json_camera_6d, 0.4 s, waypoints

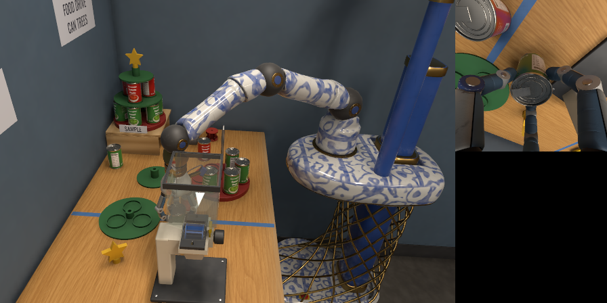R -150 181 1024, -6 85 53, 15 53 -83, 47, tips 0 -31 146, 28 16 146, -27 16 146. Base. Camera 797, 5 -85 -53
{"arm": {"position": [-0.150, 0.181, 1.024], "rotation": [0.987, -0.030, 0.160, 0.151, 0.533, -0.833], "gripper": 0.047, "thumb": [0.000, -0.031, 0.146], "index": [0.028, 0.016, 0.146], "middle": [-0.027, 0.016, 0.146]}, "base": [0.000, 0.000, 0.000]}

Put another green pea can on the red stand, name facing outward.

{"arm": {"position": [-0.203, 0.099, 1.133], "rotation": [0.892, -0.198, 0.407, 0.449, 0.499, -0.741], "gripper": 0.032, "thumb": [0.000, -0.018, 0.142], "index": [0.012, 0.006, 0.140], "middle": [-0.011, 0.006, 0.140]}, "base": [0.000, 0.000, 0.000]}
